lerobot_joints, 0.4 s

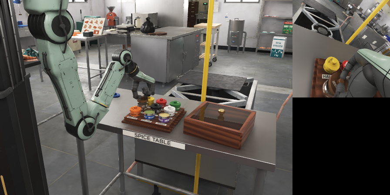R joints -45 5 136 -9 -105 10, 401 302 90, 0 0 -100, 87 50 0, 4, tips 22 38 129, 24 70 131, 8 52 85, -13 49 76. Torso joints 613. Base. Camera 331 -898 558, 7 93 -36, 100 -7 0
{"j1.pos": -45.1, "j2.pos": 5.1, "j3.pos": 136.4, "j4.pos": -9.5, "j5.pos": -105.2, "j6.pos": 9.8, "grip.pos": 3, "thumb_x.pos": 22.4, "thumb_y.pos": 38.1, "thumb_z.pos": 128.6, "index_x.pos": 24.2, "index_y.pos": 69.7, "index_z.pos": 130.7, "middle_x.pos": 7.9, "middle_y.pos": 52.4, "middle_z.pos": 84.8, "ring_x.pos": -13.3, "ring_y.pos": 48.9, "ring_z.pos": 75.7, "t1.pos": 613.3, "forward.pos": 0.0, "left.pos": 0.0, "turn_left.pos": 0.0}

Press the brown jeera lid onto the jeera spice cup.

{"j1.pos": -44.9, "j2.pos": 4.8, "j3.pos": 133.7, "j4.pos": -9.1, "j5.pos": -105.1, "j6.pos": 10.1, "grip.pos": 2, "thumb_x.pos": 22.8, "thumb_y.pos": 39.8, "thumb_z.pos": 128.1, "index_x.pos": 24.2, "index_y.pos": 68.7, "index_z.pos": 130.1, "middle_x.pos": 7.8, "middle_y.pos": 52.4, "middle_z.pos": 85.2, "ring_x.pos": -13.3, "ring_y.pos": 49.0, "ring_z.pos": 76.5, "t1.pos": 613.3, "forward.pos": 0.2, "left.pos": 0.0, "turn_left.pos": 0.0}
